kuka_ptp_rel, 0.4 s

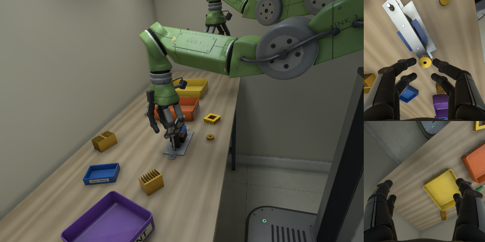R joints 36 -19 87 49 108 162 15, 408 -431 229, 0 0 -100, 55 84 0, 126, tips 18 -74 147, 18 74 147, -18 74 147, -18 -74 147. L joints -15 -25 79 45 37 -120 26, 468 108 96, 3 6 -100, -87 50 0, 32, tips 18 24 146, 18 -24 147, -18 -24 147, -18 23 146. Torso joints 775. Base. Camera 212 621 435, 32 -81 -49, -95 -31 -11

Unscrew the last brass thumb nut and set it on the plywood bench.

L: PTP_REL {A1 -0.09, A2 2.67, A3 -6.40, A4 6.17, A5 2.35, A6 -0.13, A7 -50.54}
